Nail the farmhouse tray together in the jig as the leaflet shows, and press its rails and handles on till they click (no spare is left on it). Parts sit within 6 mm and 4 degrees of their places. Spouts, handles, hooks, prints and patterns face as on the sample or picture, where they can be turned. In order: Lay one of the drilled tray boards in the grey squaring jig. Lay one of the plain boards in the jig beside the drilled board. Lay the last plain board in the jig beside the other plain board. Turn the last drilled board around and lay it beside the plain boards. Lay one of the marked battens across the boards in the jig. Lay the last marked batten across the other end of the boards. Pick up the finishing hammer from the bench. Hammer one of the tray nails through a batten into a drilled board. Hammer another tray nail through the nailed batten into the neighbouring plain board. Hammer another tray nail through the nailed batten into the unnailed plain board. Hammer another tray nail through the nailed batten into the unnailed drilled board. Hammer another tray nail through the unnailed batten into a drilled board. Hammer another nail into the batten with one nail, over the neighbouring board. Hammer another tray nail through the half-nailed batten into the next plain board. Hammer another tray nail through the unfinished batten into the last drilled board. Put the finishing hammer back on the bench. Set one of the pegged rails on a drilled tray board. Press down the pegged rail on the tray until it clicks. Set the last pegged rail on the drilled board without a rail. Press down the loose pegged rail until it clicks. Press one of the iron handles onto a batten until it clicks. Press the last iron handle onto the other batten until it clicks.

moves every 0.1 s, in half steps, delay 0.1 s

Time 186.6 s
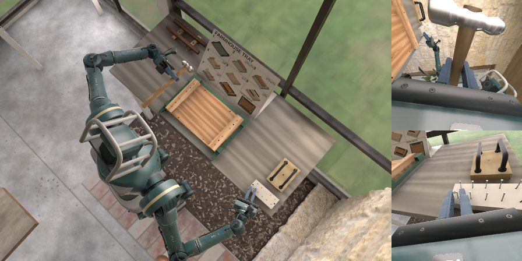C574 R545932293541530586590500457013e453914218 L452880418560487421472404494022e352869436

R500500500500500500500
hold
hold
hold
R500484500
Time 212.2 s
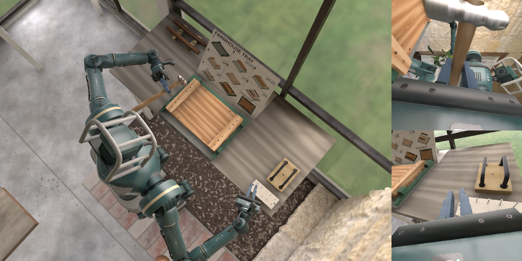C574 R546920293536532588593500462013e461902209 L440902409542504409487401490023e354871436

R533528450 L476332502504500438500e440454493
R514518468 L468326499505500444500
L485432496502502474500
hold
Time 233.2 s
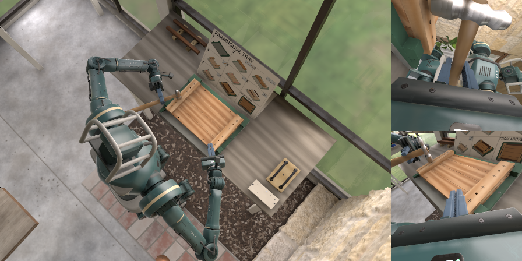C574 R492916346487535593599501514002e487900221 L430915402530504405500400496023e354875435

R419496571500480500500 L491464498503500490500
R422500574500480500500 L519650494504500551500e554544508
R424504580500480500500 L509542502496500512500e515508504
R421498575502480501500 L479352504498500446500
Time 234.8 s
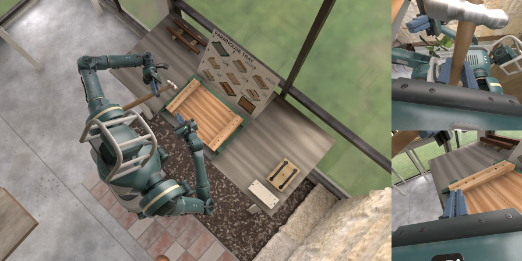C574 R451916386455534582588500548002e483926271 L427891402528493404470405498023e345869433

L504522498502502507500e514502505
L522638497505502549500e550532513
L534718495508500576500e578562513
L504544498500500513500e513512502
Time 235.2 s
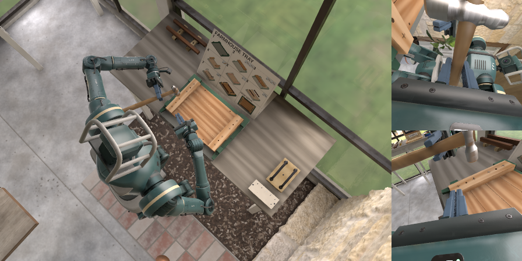C574 R451916386455534582588500548002e483926271 L430911402528503404494400496023e350872434

L476350502498500446500
L493462500503500490500
L519650494504500551500
L507540500496500512500
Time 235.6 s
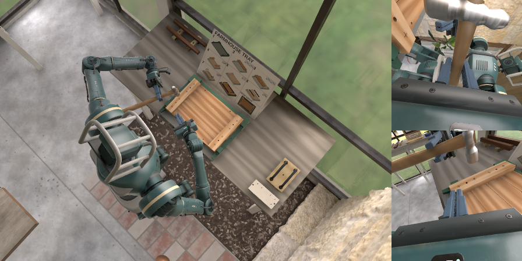C574 R450916385455534583588500548002e483926271 L429911401528504404494400494023e350872434

L478350503497500445500e448450493
L491462498503500490500e487478500
L519648494504500551500e557544508
L506542502496500512500e513514502
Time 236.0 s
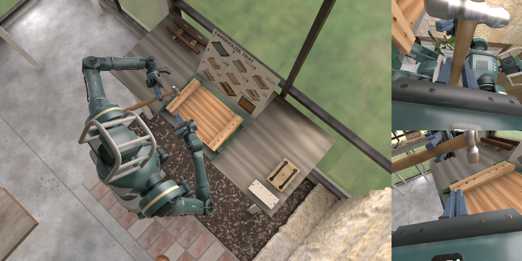C574 R450916385455534583588500548002e483925271 L429904401529502404486401494023e350871434

L478352503498500446500
L491462498503500490500
L519648494504500551500
L509542502496500512500
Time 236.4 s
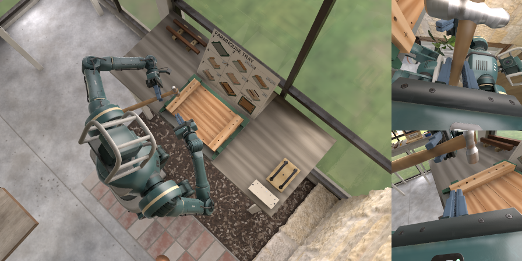C574 R450916385455534583588500548002e483926271 L429911401528504404494400494023e350872434

L475328504497500438500e442444491
L467322500499500442500
L485430496499502474500
L500494503
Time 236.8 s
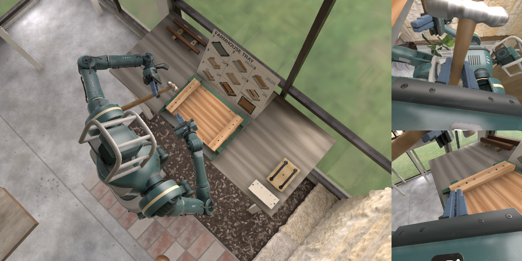C574 R450916385455534583588500548002e483925271 L426891401528496404471404496023e346868433

hold
hold
hold
R486504525 L478478486499508494500
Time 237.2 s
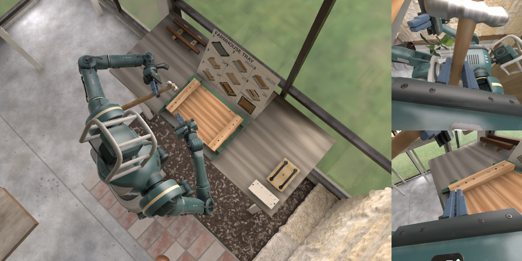C574 R451916386455534582588500548002e483926271 L427892402527495404471404497023e346868433

R473508549500500503500 L453456472499518492500
R463508565502500504500 L445450471502522491500
R463512565503502502500 L454458475500520493500
R473516549 L474474485499512494500
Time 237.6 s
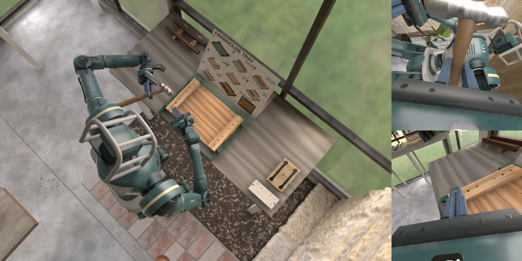C574 R445918397454532583588502548002e479927280 L418883397515494401467406501023e342866432

R485522526
R496526509
R499528502 L500498500
R500524497
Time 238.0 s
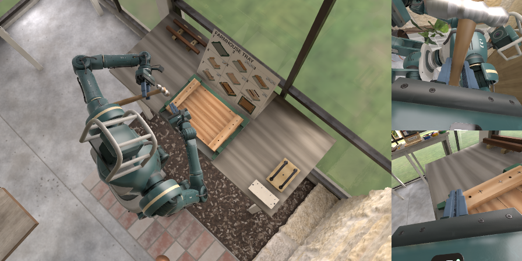C574 R442922402454530584588501547002e475928285 L416881395511493401466406502023e341865432

R501526496
R501528498
R501528498
R500530497
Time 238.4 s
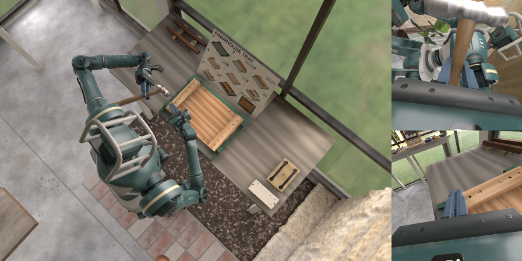C574 R442922402454528584588501547002e475928284 L415881395511493401466406502023e341865431

R501532496
R501534496
R502538497
R502540497
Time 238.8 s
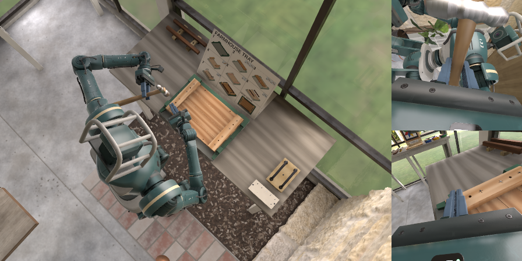C574 R442922402454527585588500547002e475928284 L415881395511493401466406502023e341865432

R501540496
R501542496
R502544497
hold
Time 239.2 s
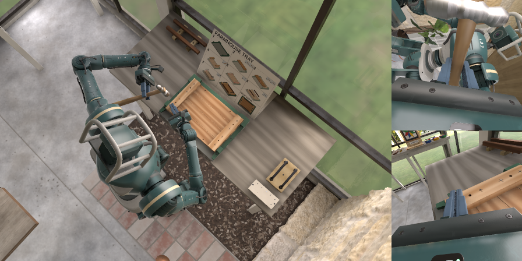C574 R442924402454527585588500547002e475928284 L415881395511493401466406502023e341865431

hold
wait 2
L502500504
hold
hold
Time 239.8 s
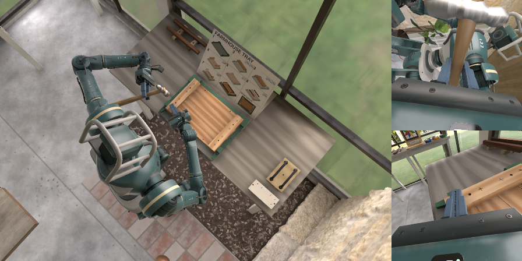C574 R442924402454527585588500547001e475928284 L416881395511493401466406502023e341865432

hold
R501520498494500498500
R501506498499500502512
R501504498
R500502500498500499500
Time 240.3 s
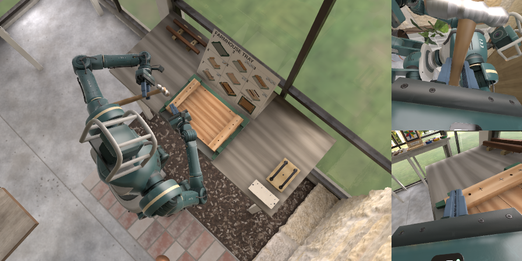C574 R442924402454526585588501547001e475929283 L416882395511493401466406502023e341865432

R500498500
hold
hold
R513478480 L500508500500500500500
R527458458500502500500 L504536498502500511500
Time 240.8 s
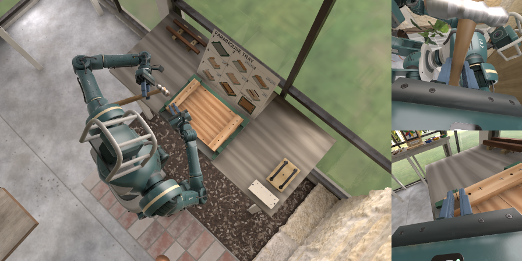C574 R442925402454527585588501547013e475929283 L416881396511493401466406502023e341865432

R547464438500506500500 L520648493510498550500
R563482427497512500500 L530720490516498575500e568560519
R571494426497516500500 L504552498504500515500e512510504
R575500424500516500500 L479360504493500447500e454458488
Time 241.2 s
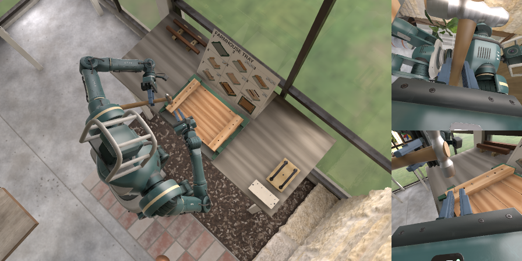C574 R451918390459528587590501543013e480927271 L419909395513503401499400497023e349872434

R573502420500518500500 L493472500503500490500e485488496
R575504424500518500500 L518654493511500551500e553546513
R579506429497518500500 L507544500498500513500e515516504
R578502426497518500500 L479358504490500447500e454458488
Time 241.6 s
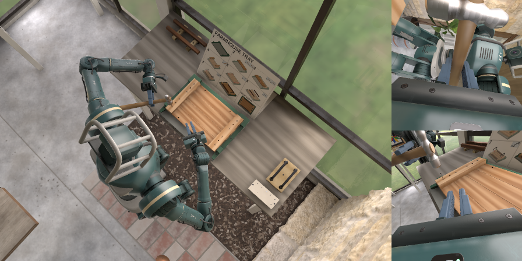C574 R468918372470528591595501531013e483922250 L419911395513504401499400496023e349873434

R573500420500518500500 L490468497501500488500
R576504422500518500500 L519650492510500550500
R580508428497518500500 L509540502498500513500
R578504423498518499500 L480356507491500448500
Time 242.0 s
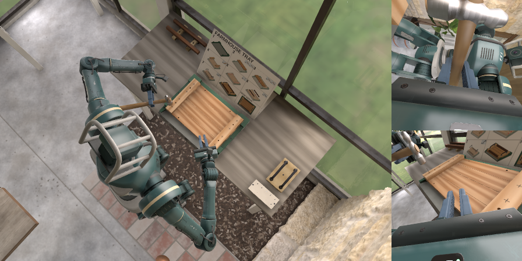C574 R482918357481529594598501519013e485910230 L418906394513503401492400496023e349873434

R573500420500518500500 L490464497501500488500e488482499
R576504422500518500500e485434441 L517650490510500550500
R583508427497518500500e463462449 L508540503498500513500
R578504423497518500500 L480354507491500446500
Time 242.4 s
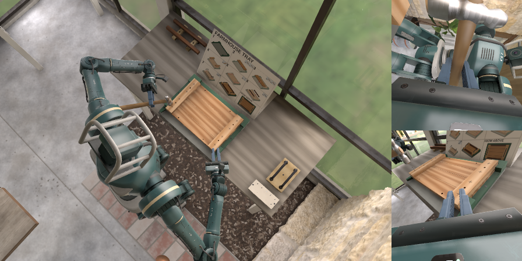C574 R501919339496530595600501504013e485892214 L419912394513504401500400496023e350873434

R573502417500518500500 L490464497501500488500
R576506420500518500500 L519648492511500548500
R581508426499518502500 L509540502499500512500
R579504422499518502500 L481354506490500447500
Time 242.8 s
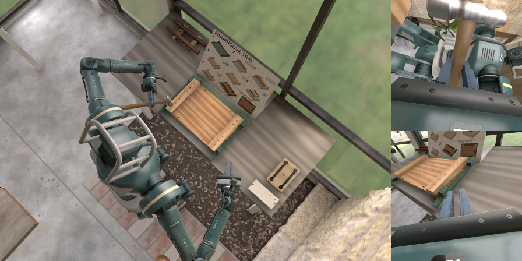C574 R518919322509531595600501491013e474891207 L419913395513504401499400496023e350874434

R574504415500518500500 L491464498500500490500e488482499
R574506418498518499500 L518650493511500548500e558542513
R580508425497518500500 L506540502499500512500
R579504422499518502500 L479354504490500447500
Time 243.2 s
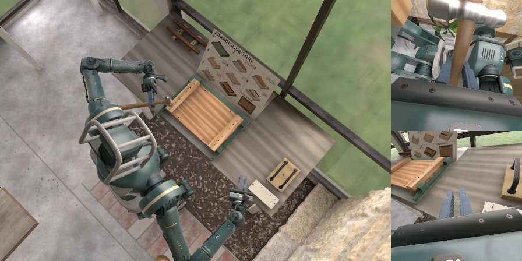C574 R535919304521531593597501478013e466894205 L419913395513504401499400496023e350874434

R575502417500520500500 L491462498503500490500
R576504420497520500500 L518648493511500548500
R577510425497516500500 L508538503497500510500e516512505
R571514423498514499500 L478332506489500439500e444442488
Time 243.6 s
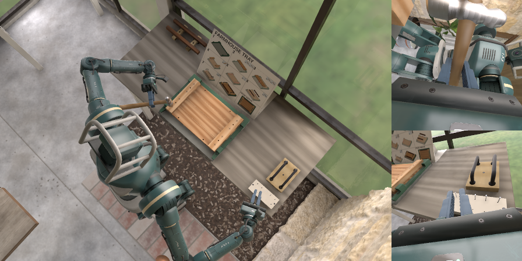C574 R550920289532532589594501466013e466895206 L418908394513504401493400495023e350874434

R553522430500510500500 L472324501491500443500
R535528451500506500500 L484430498495502476500
R518522479
R505508494
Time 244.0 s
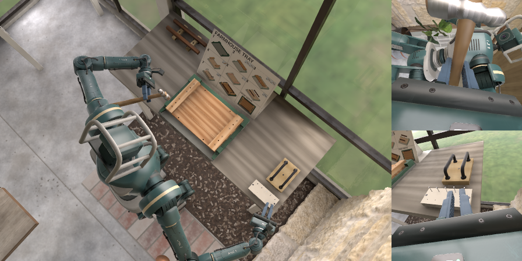C574 R563923273540532586591501458013e469898208 L415889395512496401470405500023e342866432

L498498499500500497500
hold
hold
hold
